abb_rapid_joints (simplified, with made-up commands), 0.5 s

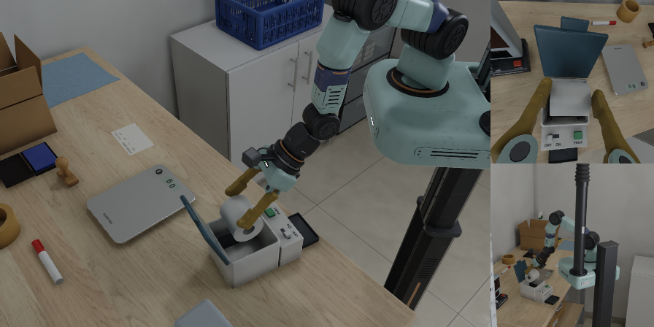R joints -38 56 119 19 -35 -2, 390 204 178, 60 23 -76, 36 -93 0, 67. Torso joints 989. Camera 344 747 796, 5 -73 -68, -100 -7 1
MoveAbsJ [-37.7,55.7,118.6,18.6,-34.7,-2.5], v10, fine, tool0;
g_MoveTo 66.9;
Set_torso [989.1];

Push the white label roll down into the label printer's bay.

MoveAbsJ [-37.5,63.0,114.3,16.5,-37.5,-0.9], v60, fine, tool0;
g_MoveTo 49.8;
